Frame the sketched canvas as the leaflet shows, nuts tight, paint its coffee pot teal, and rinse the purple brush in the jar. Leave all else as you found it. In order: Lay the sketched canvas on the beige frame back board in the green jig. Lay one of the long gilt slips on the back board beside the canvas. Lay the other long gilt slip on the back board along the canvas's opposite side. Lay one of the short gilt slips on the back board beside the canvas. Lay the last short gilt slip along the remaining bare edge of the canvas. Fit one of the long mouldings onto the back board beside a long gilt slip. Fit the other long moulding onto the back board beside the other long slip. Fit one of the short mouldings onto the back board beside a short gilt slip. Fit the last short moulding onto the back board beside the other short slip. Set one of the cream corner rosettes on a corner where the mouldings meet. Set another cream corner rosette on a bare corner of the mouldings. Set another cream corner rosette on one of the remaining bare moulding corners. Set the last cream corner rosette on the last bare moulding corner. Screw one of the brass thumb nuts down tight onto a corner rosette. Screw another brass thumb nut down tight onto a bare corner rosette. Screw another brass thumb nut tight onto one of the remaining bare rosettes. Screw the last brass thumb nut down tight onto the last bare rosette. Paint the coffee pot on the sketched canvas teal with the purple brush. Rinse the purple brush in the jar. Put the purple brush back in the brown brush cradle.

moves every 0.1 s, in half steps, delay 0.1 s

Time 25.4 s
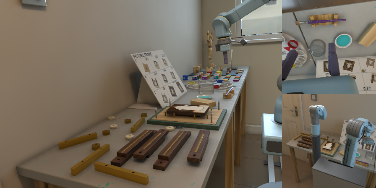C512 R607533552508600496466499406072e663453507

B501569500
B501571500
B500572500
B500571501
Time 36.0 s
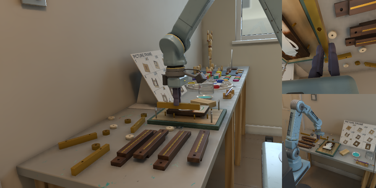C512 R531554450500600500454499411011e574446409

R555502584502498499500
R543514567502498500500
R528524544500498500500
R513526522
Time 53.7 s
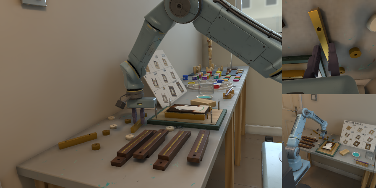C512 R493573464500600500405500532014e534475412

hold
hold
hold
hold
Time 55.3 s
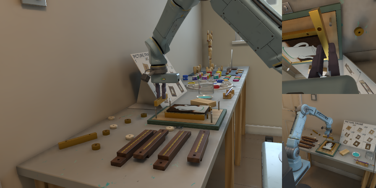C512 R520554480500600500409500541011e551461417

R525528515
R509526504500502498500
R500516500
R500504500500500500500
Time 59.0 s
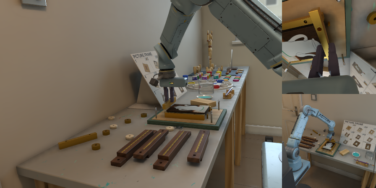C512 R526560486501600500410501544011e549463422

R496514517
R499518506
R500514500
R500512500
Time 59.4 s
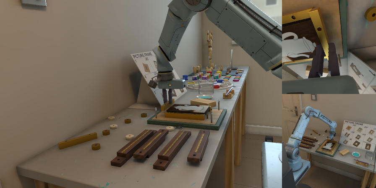C512 R525563490501600500410501544011e547466426

R500512500
R500512500
hold
R500504500
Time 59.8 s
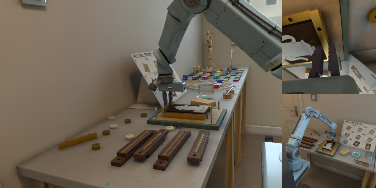C512 R525565490501600500410501544011e547468426

hold
hold
hold
R500500500500500500510
R500500500500500500505
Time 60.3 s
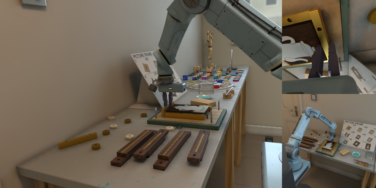C512 R525566490501600500410501544011e546468426

hold
hold
R500496500
R500490500
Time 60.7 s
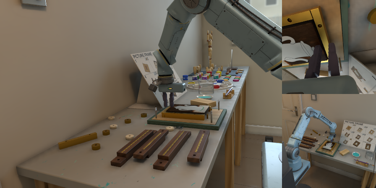C512 R525566490501600500410501544016e546468426

R500482500
R500472500
R497462497500498500500
R489458493500492500500
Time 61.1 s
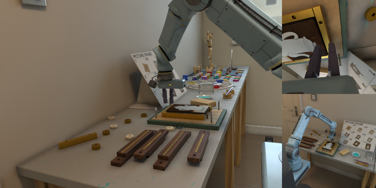C512 R525561489501600500410501544016e548466425

R479464486499478498500
R465474477499464498500
R452486463499450496504
R441496454500438494500
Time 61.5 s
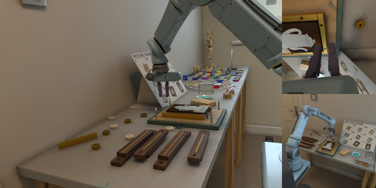C512 R519554485502600499403502524016e550463422

R438502453500432494500
R436502453501430494500
R434502452501430494500
R434502450501430494500
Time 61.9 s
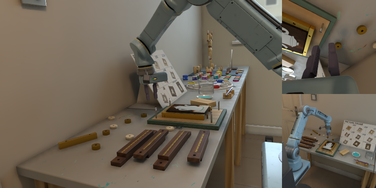C512 R505554475507600502404507473020e547464419

R436502453503432495500
R434500452505430497500
R434502452505430497500
R435502455505432497500
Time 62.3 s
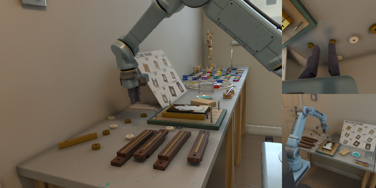C512 R490554465508599509432512428020e543466415

R432502452505430497500
R432500452505430497500
R432502452506430500500
R431502454506432500500
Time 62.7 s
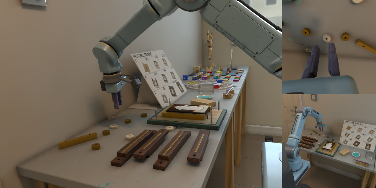C512 R475554455504599516478516404020e539469412

R430500451506432501500
R432502452506432501500
R435500455505434503500
R442500461505442503500
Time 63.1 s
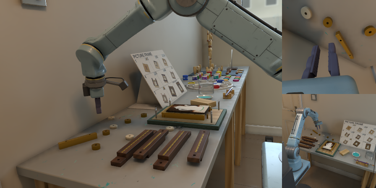C512 R460555444494598520529521407020e535473410

R456502470505456503500
R472500479503472503500
R486500488500486502500
R495500497500494500500
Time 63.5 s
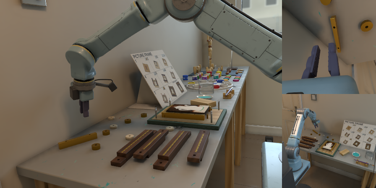C512 R451555438487597520555524420020e532476409

hold
hold
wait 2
R497508497
R493516494
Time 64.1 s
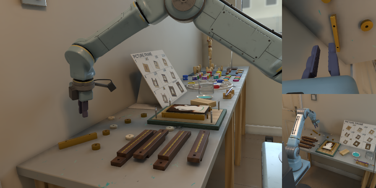C512 R451555438487597520556524421020e532476409

R489530487
R486540482500500502500
R481552477
R481556479
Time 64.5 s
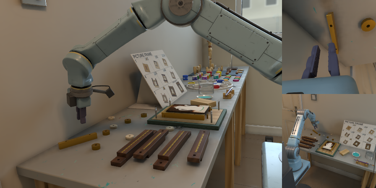C512 R449561435486597520556524421020e529479408

R485552486
R493540494
R498528500
R498518501
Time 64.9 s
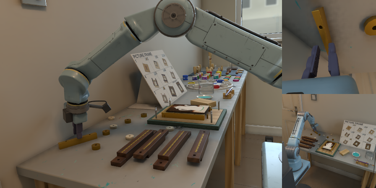C512 R446572432486597520556524421020e524486407

hold
R500502500500500500480
hold
hold
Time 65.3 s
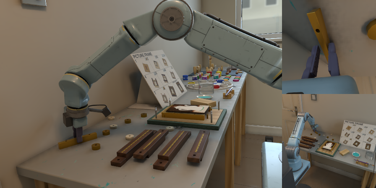C512 R445574432486597520556524421020e524487407

hold
hold
hold
hold
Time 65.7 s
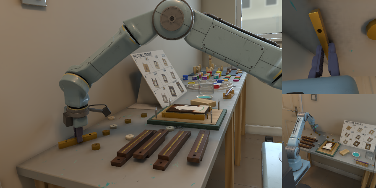C512 R445574432486597520556524421011e524487407

hold
R500486500
R501468502
R513446507
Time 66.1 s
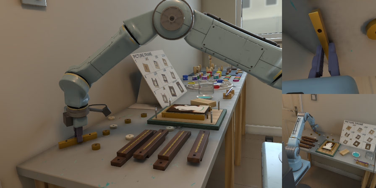C512 R445573432486597520556524421011e524486407

R528434511
R547430516498498500500
R564440524498496500500
R581460531497494497500
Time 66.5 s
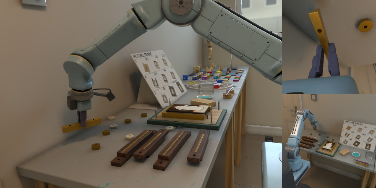C512 R451560435486597519556524421011e531477408

R593480534495490495500
R596496537495488495500e561450522
R598500535495486497500
R602500536495486495500
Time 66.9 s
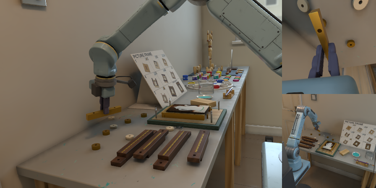C512 R471555442487598516562520424011e545464413

R602500538495486495500
R600500536495486495500
R602500538495486495500
R602500538495486495500
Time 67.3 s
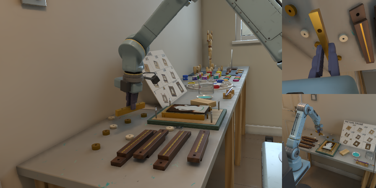C512 R493555450489599511570515431011e559455418

R600500538497488495500
R598500535497488495500
R602500538496486493500
R600500538496486493500
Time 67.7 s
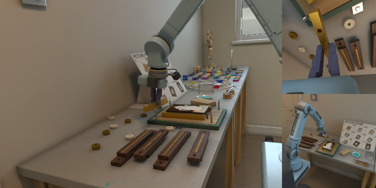C512 R516555458492599507578511438011e572450422

R602500538495486495500
R602500538497488495500
R600500538498488493500
R598500537498486493500
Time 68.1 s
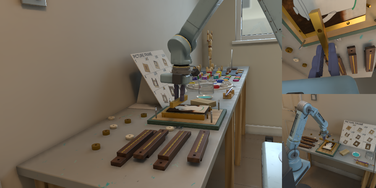C512 R538555466495600503584506446011e584447425

R598502535498486493500
R583510531497490495500
R561518522497492495500
R532524512
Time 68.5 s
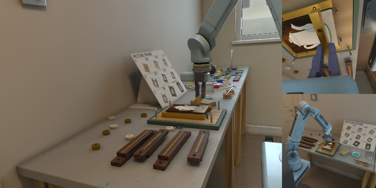C512 R559555473499600501589501454011e592446427

R509522504
R500516500
hold
R500500500
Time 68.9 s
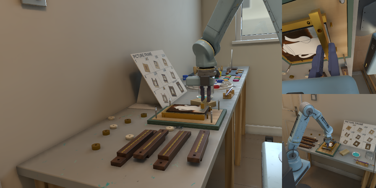C512 R563560474501600500590499456011e592447430

hold
hold
R504500493
R508502485
R509506480
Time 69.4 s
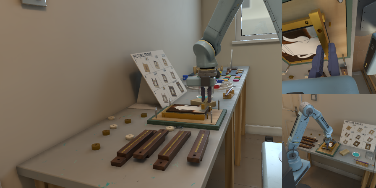C512 R563560473501600500590499456011e592447430

R510512478500500502500
R506516483
R502516492
R500514498
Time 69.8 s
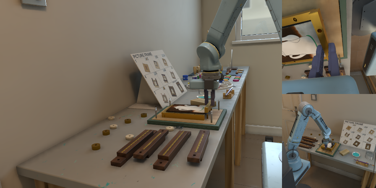C512 R565563470500600500590500456011e593446429

R500512500
R500510502
R500508502
R500506500
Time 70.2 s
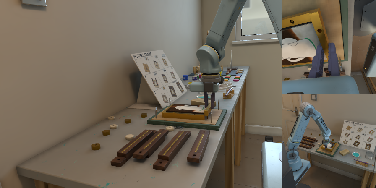C512 R565565470500600500590500456011e592447431

hold
hold
R500504500500500500510
R500504500500500500505
hold
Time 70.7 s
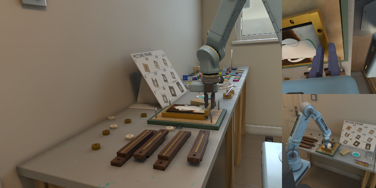C512 R565565470500600500590500456011e592447431

hold
R500496500
R500492500
R500484500
